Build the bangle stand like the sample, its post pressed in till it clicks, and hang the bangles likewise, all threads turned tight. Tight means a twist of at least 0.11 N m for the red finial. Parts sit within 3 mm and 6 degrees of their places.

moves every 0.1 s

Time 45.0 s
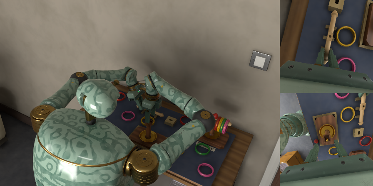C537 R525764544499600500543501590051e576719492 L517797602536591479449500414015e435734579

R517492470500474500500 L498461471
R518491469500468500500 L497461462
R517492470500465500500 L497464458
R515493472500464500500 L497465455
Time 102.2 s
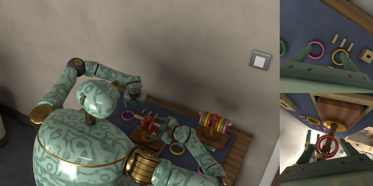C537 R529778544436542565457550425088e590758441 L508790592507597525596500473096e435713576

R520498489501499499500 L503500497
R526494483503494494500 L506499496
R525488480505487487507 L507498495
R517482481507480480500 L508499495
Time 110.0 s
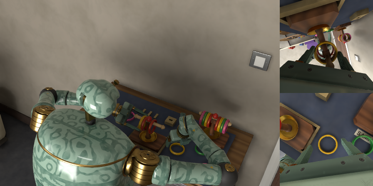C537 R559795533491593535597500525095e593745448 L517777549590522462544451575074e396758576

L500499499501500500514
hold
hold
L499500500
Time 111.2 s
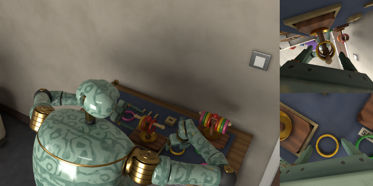C537 R559802533491593535597500525095e592748447 L510777553590523462544450574088e389759574

hold
R500500500
R499500500500500500476
hold
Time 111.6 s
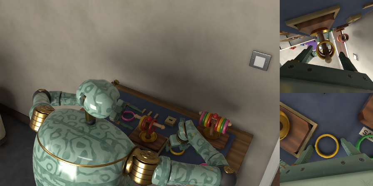C537 R559803533491593535597500525077e592749447 L509777554590523462544450574088e388759573

R500499500
hold
hold
R500499499500500500495
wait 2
R499500500
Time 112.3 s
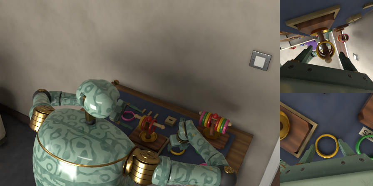C537 R559803533491593535597500525075e592749447 L510777554590523462544450574088e388759573

R499498500 L499500500500501501507
R499489500 L494501504504502503500
R499479499499502502500 L488502508509504505500
R497477498496509510500 L481504512515507508500
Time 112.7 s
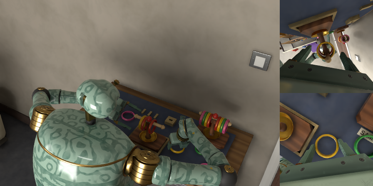C537 R559798533490593534597501524075e593747447 L507778556587528461549447570095e387756574

R494479498492517519500 L476506516518509511500
R494485498490520524500e501497499 L474507518521511512500
R493490498489521525500e500501498 L474507519522511513500
R493492499489522526500 L474507518522511513500
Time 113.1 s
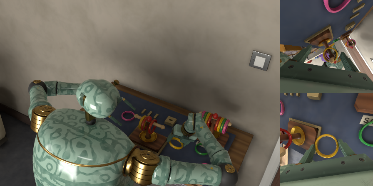C537 R557792533469591528594534494075e593746447 L497781564575553461566439543095e384746576

R493493499490522526500 L473506519522511513500
R494493499490522525500 L473506519523511514500
R494493500489522525500 L474506519523511514500
R494492500489522526500 L475505519522511513500
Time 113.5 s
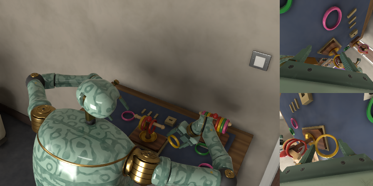C537 R554789533445578530567562459075e592750444 L486784572557577472581443510095e382736577

R495492500490522526500 L475505520522511513500
R495491500490521525500 L474505520523511514500
R495491501489521525500 L474504520523511514500
R496490501489522525500 L474503521522511513500
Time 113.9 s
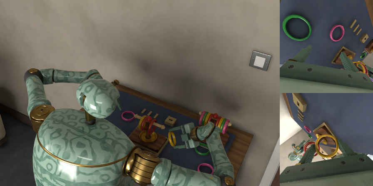C537 R552785533430559540523571434075e591754438 L475786582539592493590460480095e382729576

R497490501490522525500 L473503522522511513500
R496488500490521525500 L473504522522511513500
R496486499490521524500 L474505521521510513500
R494482497492518520500 L477509519518509511500
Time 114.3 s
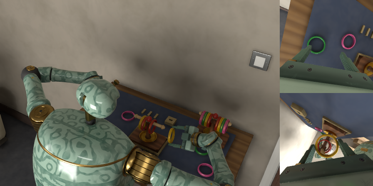C537 R550780533427539556474560424075e590754430 L464788592524595519589487456095e379725575

R491480496494513516500 L482513515514507508500
R488485500496507509500 L490514508509504505500
R488493504 L496513503e501501501
R492498503500500501500 L499508501
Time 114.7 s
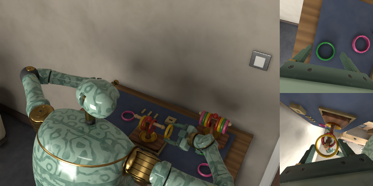C537 R546774533429532563456550426075e589753426 L459793596518593531586500449095e378726575

L500502500500500500500
L500499499
hold
R500500500
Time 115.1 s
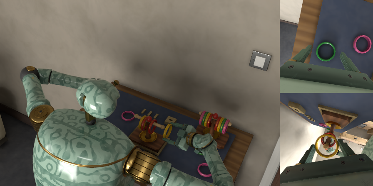C537 R545774534429531564455550426075e589753426 L459795596518593531586500449095e378726575

hold
hold
R492501505500499500500
R484502511500498500500
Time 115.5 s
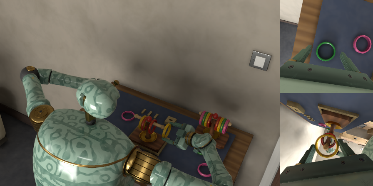C537 R543774535429531563456550425075e589754428 L459795596518593531586500449095e378726575

R478503514
R476504514
R477504511
R481504509
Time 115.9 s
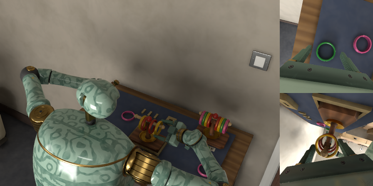C537 R534776541428531562457550425075e589759435 L459795597518593531586500449095e378726575

R487504507
R491504505
R495502502
hold
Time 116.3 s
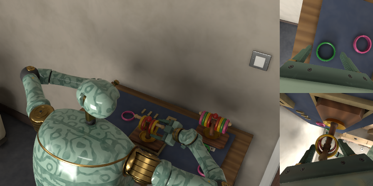C537 R530777543428531562456550425075e589761439 L459795596518593531586500449095e378726575

hold
hold
R499501499500500500513
hold
hold
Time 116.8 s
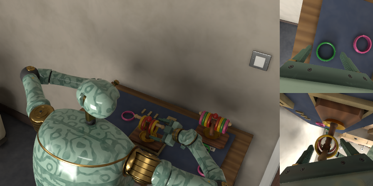C537 R530778543428531562456550425088e589761439 L459795597518593531586500449095e378726575

R500499500
R505499497 L500504499
R514499492 L501514499
R519499490 L502519499
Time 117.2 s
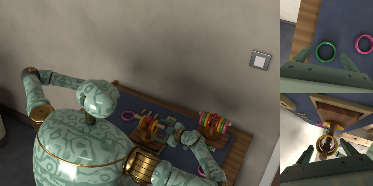C537 R534778541428531563456550425088e589760436 L459799596518593531586500449095e379727575

R518499491 L501518499
R512500493 L500512499
hold
hold
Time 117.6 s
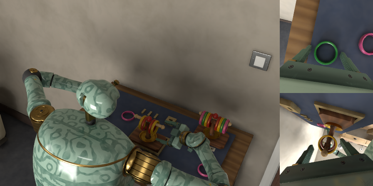C537 R538778539428531562456550425088e589758433 L459803596518593531586500449095e380730576

L500500500
L500500500500500500476
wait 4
L500499500500500500496
hold
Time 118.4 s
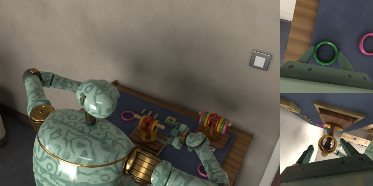C537 R538778539428531562456550425088e589758433 L459803596518593531586500449075e380730576

hold
hold
R509499499500498496507 L500489499
R520499498499497491500 L502478497499499499500
R532500497499495485500 L511471488495497497500
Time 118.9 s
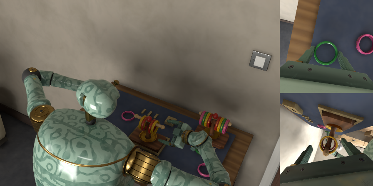C537 R542778538429536561461552424095e590756433 L460798596519593530586499450075e379728576

R539501497498493480500 L522468478490495494500
R541503497498492477500 L530470471485492491500e513491505
R538504497498492476500 L534474468482489488500e513495505
R533505497497492475500 L532480469479488486500
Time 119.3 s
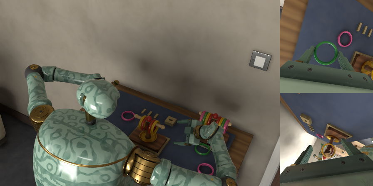C537 R559779537438559551488558419095e592750436 L471786585527595515590480462075e384725577

R530506497497492474500 L528485473477487486500
R527507497497492474500 L524490477476487485500
R524506498498492475500 L521491480476487485500
R522506498498492475500 L519492483476486485500
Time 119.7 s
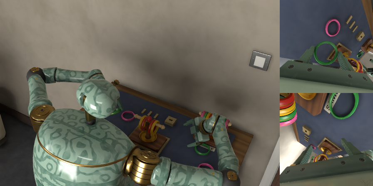C537 R571782535459581541519552417095e593745440 L481781574544589489589455491075e384730578

R521506497498492475500 L517493485477486485500
R521506498497492475500 L516495486477486484500
R520506498497492475500 L515495487477486484500
R519506499498492474500 L515494488476486485500
